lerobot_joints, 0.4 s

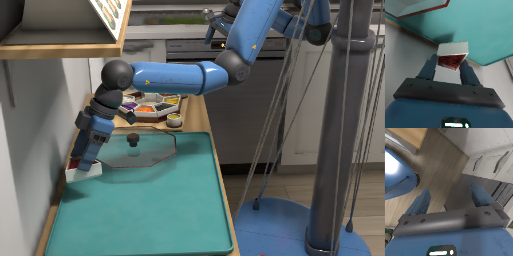R joints 12 -22 136 0 -93 108, 359 -274 917, 35 -8 -93, 81 -48 34, 94. L joints 44 20 83 2 -75 -3, 505 615 890, 36 31 -88, -65 76 0, 56. Torso joints 716. Base. Camera -9 1533 1479, 22 -87 -44, -97 -25 0
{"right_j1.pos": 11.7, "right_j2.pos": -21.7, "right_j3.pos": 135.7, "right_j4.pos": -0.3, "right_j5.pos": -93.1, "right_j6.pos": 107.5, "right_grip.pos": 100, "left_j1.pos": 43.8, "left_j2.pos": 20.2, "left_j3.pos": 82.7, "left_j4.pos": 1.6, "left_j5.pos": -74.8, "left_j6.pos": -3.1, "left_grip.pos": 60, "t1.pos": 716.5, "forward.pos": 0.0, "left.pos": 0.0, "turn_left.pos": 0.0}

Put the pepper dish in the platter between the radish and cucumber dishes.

{"right_j1.pos": 11.8, "right_j2.pos": -21.7, "right_j3.pos": 135.7, "right_j4.pos": -0.2, "right_j5.pos": -93.0, "right_j6.pos": 107.5, "right_grip.pos": 100, "left_j1.pos": 38.1, "left_j2.pos": 15.8, "left_j3.pos": 88.9, "left_j4.pos": 13.0, "left_j5.pos": -79.9, "left_j6.pos": -27.3, "left_grip.pos": 51, "t1.pos": 716.5, "forward.pos": 0.0, "left.pos": 0.0, "turn_left.pos": 0.0}
